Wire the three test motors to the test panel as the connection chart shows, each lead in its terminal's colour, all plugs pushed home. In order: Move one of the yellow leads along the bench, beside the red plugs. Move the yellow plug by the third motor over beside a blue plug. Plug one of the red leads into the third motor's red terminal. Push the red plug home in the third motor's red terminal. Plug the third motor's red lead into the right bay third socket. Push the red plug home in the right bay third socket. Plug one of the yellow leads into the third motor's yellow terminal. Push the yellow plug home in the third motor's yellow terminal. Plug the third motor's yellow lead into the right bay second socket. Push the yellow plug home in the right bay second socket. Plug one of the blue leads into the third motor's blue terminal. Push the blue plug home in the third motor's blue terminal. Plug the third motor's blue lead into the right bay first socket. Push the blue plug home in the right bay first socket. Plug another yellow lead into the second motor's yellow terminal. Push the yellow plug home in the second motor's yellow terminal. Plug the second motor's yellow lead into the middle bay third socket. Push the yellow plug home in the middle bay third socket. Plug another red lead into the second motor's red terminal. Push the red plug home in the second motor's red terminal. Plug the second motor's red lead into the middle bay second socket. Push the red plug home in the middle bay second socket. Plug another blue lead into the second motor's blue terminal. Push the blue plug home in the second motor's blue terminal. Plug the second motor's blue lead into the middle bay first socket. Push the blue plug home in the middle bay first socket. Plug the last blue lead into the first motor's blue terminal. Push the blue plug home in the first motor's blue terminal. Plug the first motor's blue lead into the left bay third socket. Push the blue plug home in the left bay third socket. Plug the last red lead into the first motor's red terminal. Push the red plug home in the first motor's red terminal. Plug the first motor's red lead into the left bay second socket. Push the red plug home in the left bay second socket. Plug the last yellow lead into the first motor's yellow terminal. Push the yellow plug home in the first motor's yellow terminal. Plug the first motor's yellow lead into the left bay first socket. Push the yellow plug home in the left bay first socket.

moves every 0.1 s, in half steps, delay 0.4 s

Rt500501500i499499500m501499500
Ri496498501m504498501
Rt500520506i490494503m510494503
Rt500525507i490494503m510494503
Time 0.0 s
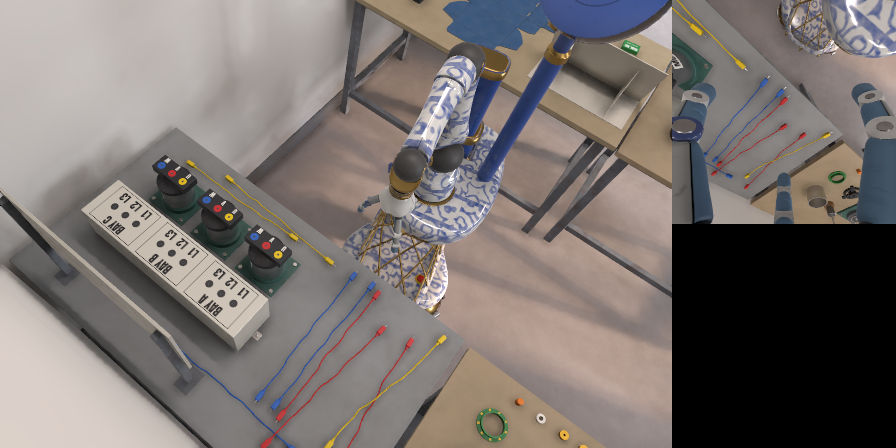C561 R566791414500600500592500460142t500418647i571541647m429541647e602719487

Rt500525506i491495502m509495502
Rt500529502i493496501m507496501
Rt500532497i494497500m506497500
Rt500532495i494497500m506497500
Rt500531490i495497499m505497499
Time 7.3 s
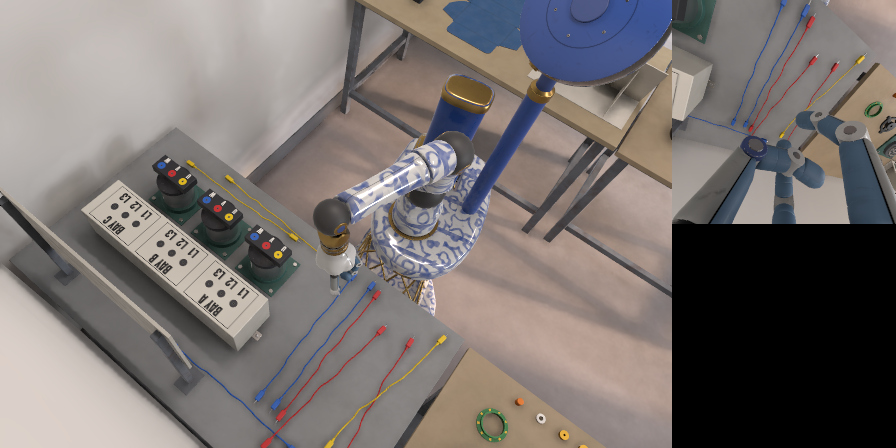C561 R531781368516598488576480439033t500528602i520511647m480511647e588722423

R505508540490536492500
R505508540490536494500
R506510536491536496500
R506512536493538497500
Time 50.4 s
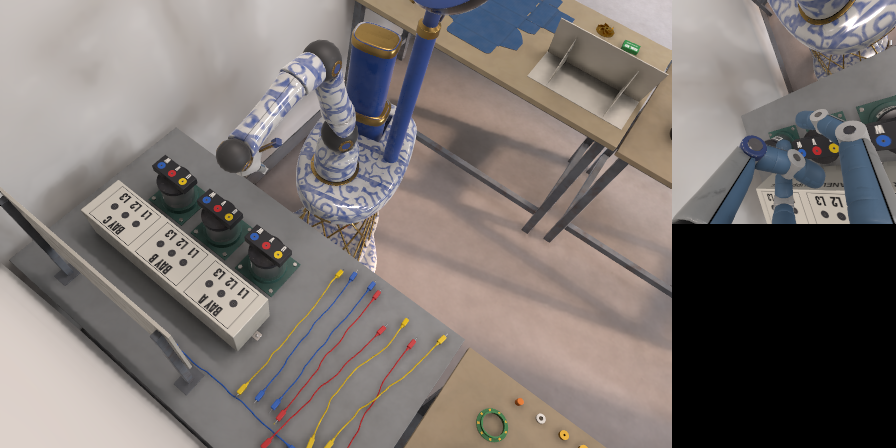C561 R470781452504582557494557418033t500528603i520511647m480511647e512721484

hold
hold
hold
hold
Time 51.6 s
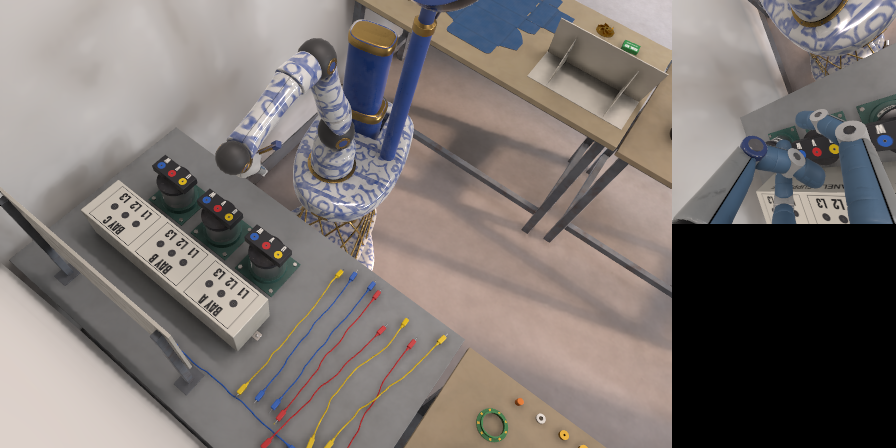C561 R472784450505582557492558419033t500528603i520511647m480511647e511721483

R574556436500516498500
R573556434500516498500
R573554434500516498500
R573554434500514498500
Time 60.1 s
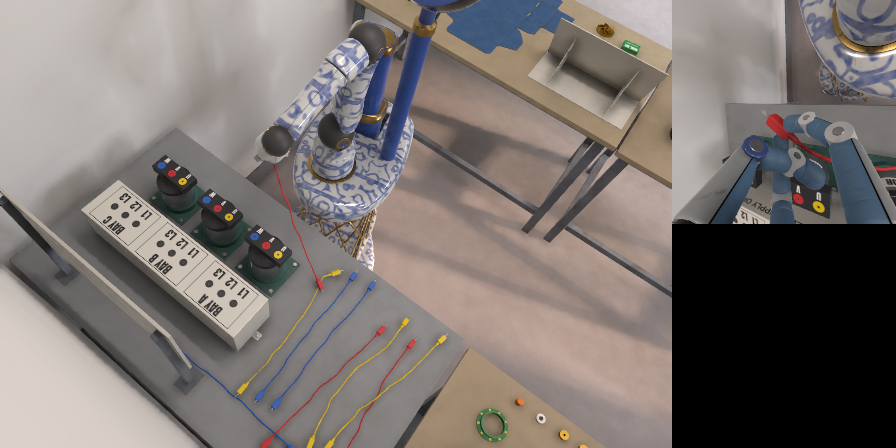C561 R477801478487587547526549417019t500528602i511502644m487503645e543719499

R450496544483496498500
R473498525491498498500
hold
R498500500500500502500
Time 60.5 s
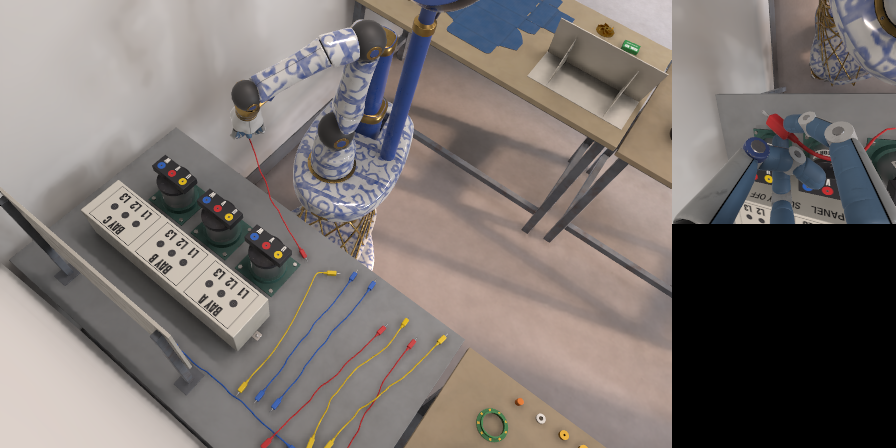C561 R461800492492596528531529410019t500528602i511502644m487503645e540719500

hold
hold
hold
hold
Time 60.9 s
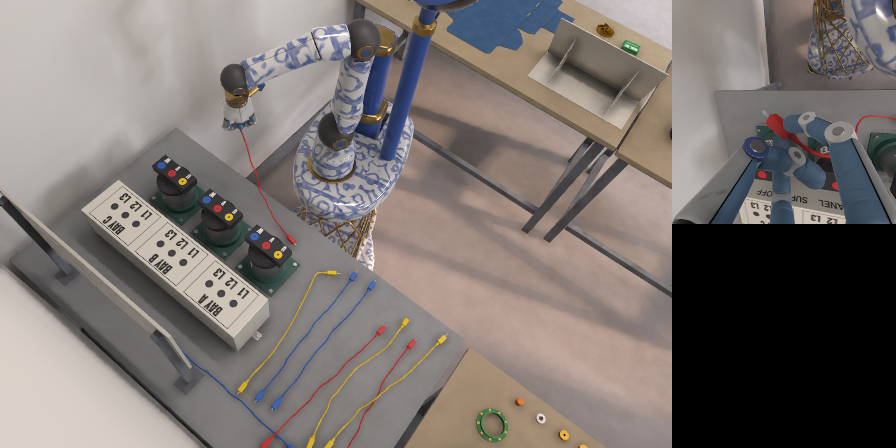C561 R457800495492597524532525409019t500528602i511502644m487503645e538718499

R515506523493494497500
R527510547487490495500
R510508563477490491500
R478504564470492486500
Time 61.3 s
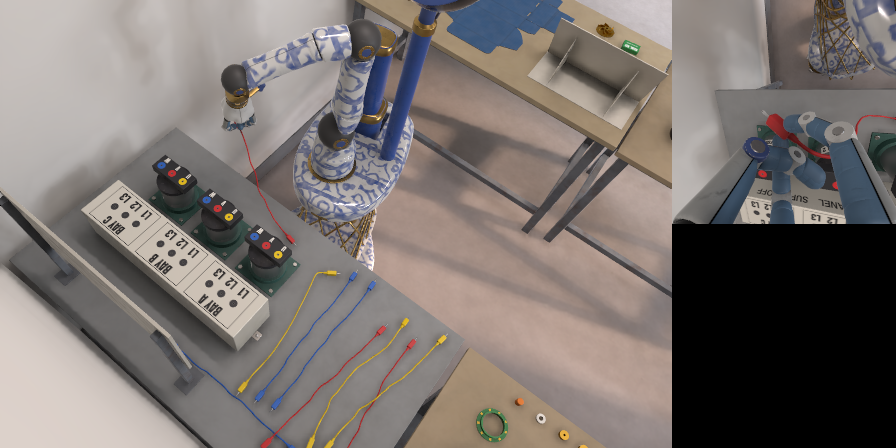C561 R457800495492597524532525409019t500528602i511502644m487503645e538718499

R438498561466496485500
R414490556466502485500
R403490544466504485500
R400494531466506487500
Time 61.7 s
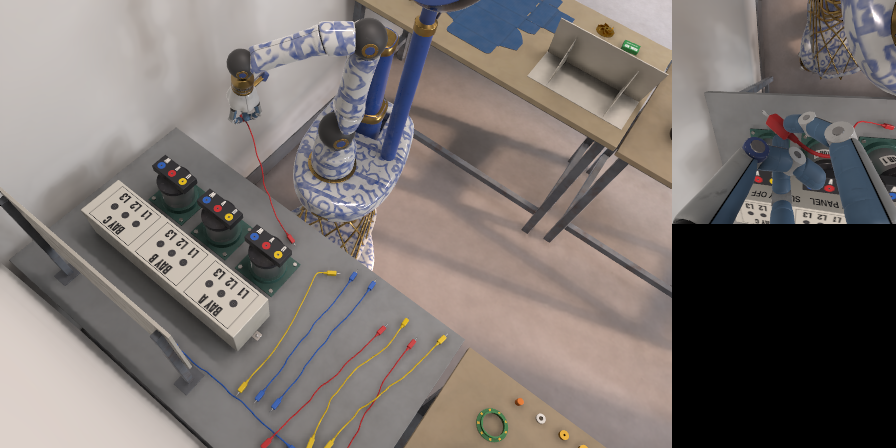C561 R459802504495599511539512409019t500528602i511502644m487503645e542719502

R408500512467508489500
R421508493467512489500e385542516
R432514472465514489500
R441520456465516489500
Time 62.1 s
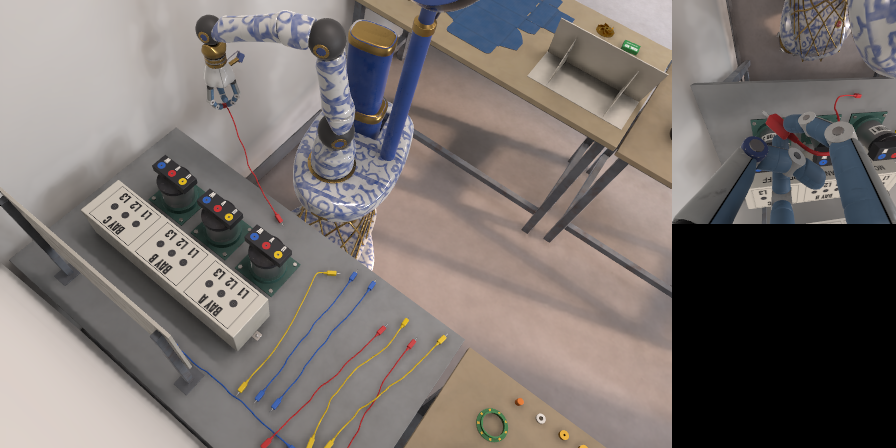C561 R439800515508598482537481409019t500528602i511502644m487503645e509720498

R452526439465518491500
R460530429466520493500
R468532421466520493500
R471536414466522493500
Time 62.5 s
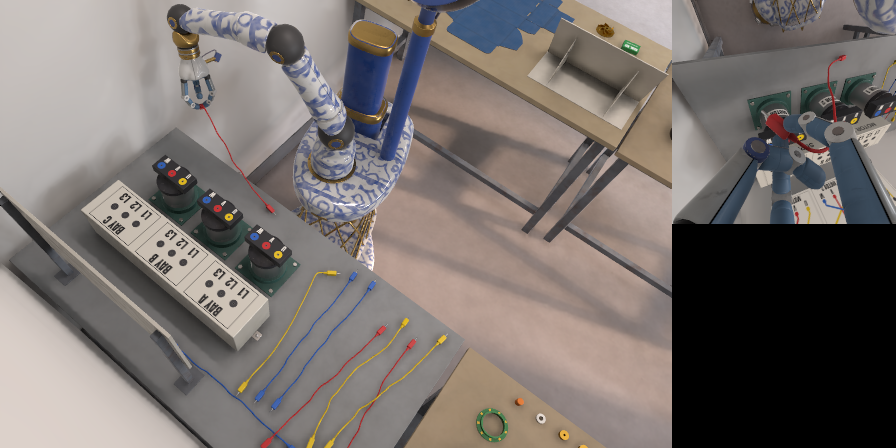C561 R424802510513590458526456414019t500528602i511502644m487503645e488729501

R472536412466522495500
R472536412469520497500
R469532419473516498500
R467528427477512499500
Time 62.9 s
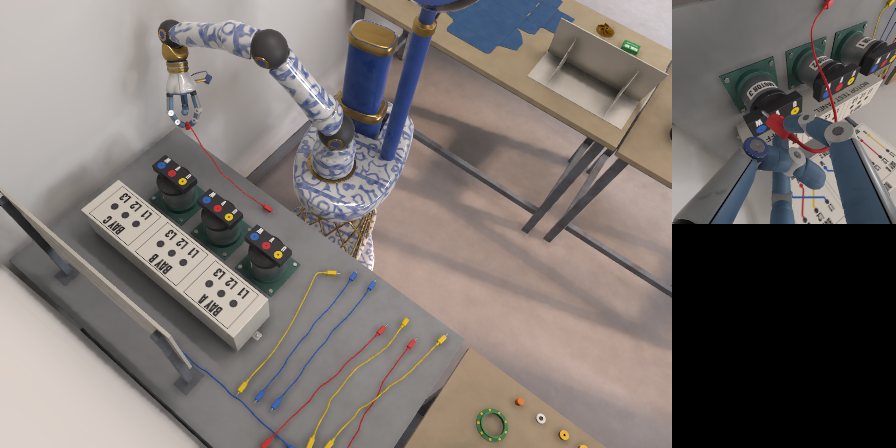C561 R416809494510577437512436424019t500528602i511502644m487503645e480734502

R470522441484506500500
R473516455490502500500
R484508473
R495502489
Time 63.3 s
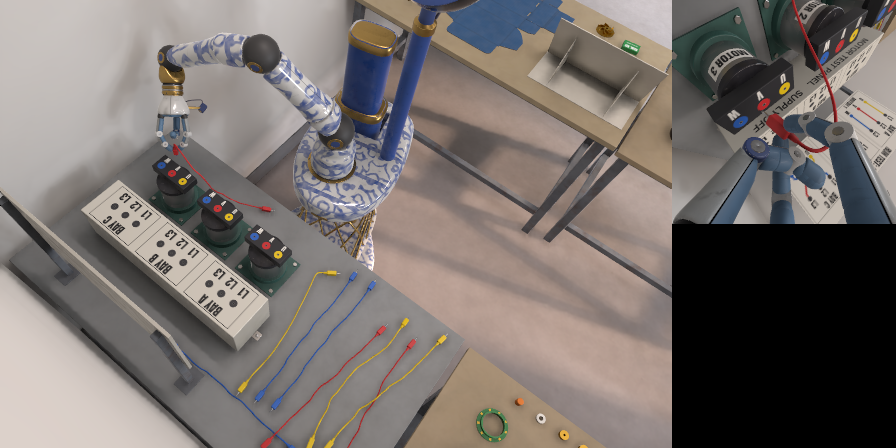C561 R410815479504564423503423436019t500528602i511502644m487503645e476737501

hold
hold
hold
R500500500
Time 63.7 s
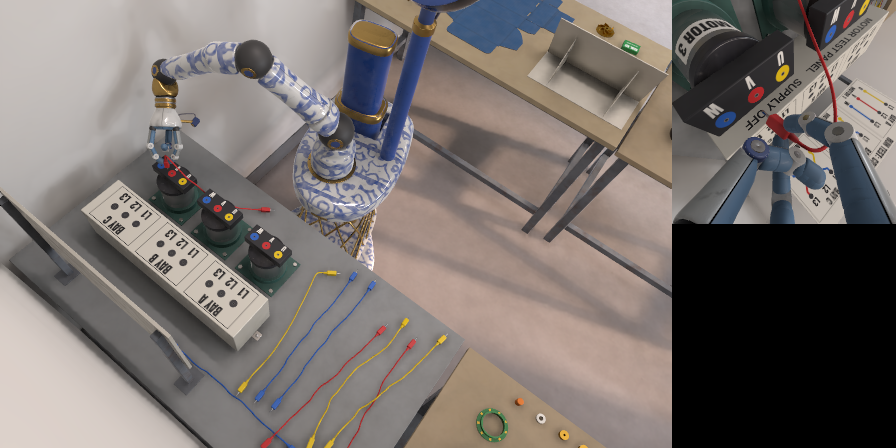C561 R405818471503559419503419441019t500528602i511502644m487503645e471741501

R502502500500500498500
R506512501496500493500
R510520500495500489500
R506522501
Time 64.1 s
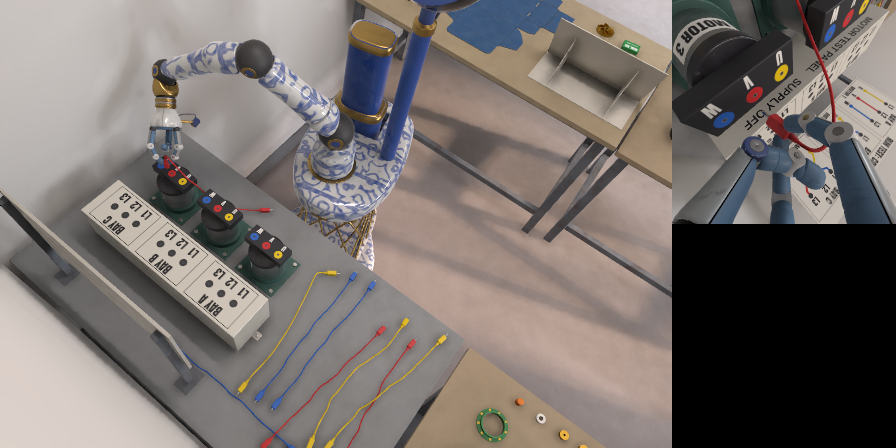C561 R406817471503559419502419441019t500528602i511502644m487503645e472741500

R502518500
R500516500
R502516500
R502518500
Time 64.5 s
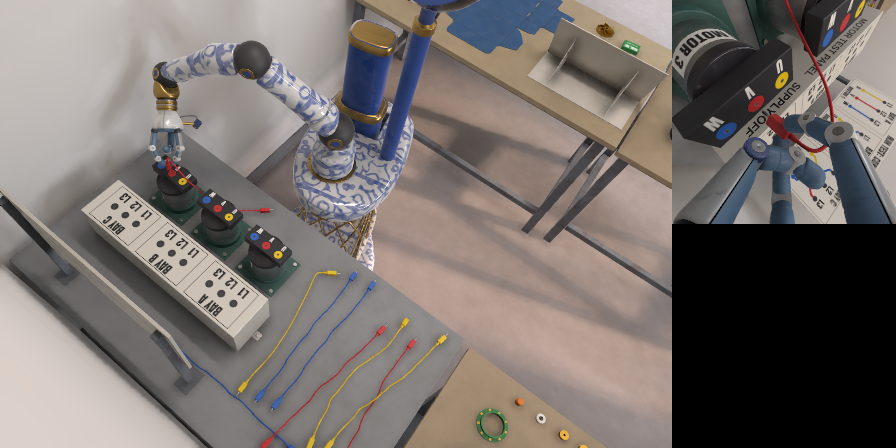C561 R407820471506557418498418443019t500528602i511502644m487503645e470742501

R500518500
R500512498
R500504498
hold
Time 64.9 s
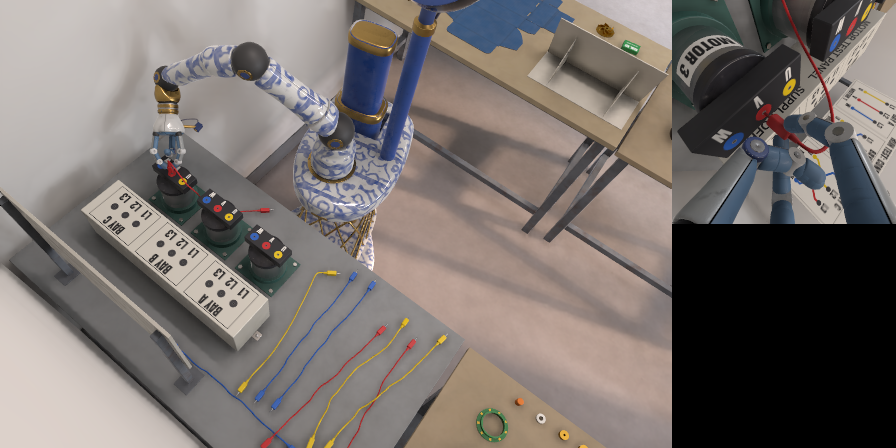C561 R407824471506557418498418443020t500528602i512503644m487505645e468744501

hold
hold
Rt500499498i507504499m493504499
hold
Rt500500499i507504499m493504499
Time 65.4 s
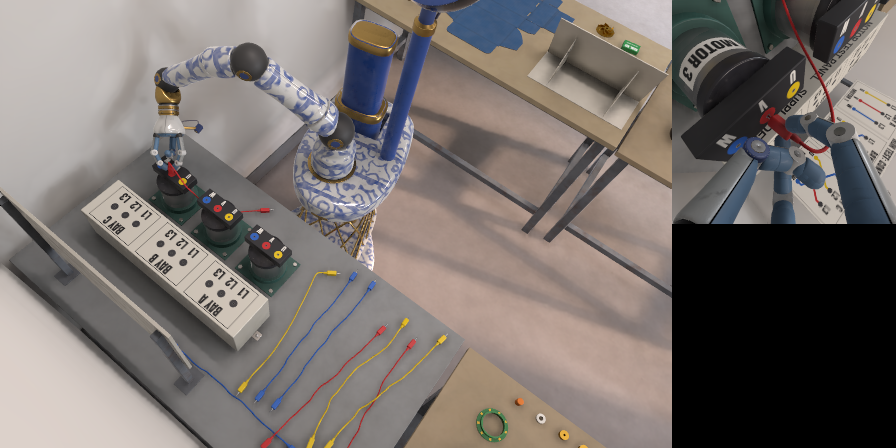C561 R407825471506557418498418443020t500528602i512504644m487505645e468745501

R500498500i508505500m492505500
Rt500501501i505504502m497503502
Rt500500502i502503503m500502503
Rt500500502i499502503
hold
